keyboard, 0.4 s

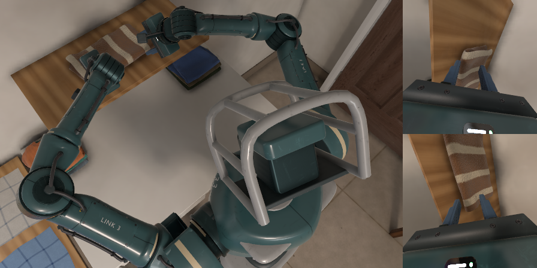R -168 700 645, -61 71 34, -46 -67 58, 43. L -307 701 527, -46 74 49, -48 -67 57, 43. Base. Camera 1891, 1 90 43, 100 -1 0

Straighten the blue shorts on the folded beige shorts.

R> d27 r38 s16 k1 q1 j1 z10 L> d10 r38 s27 i3 e4 l4 z10
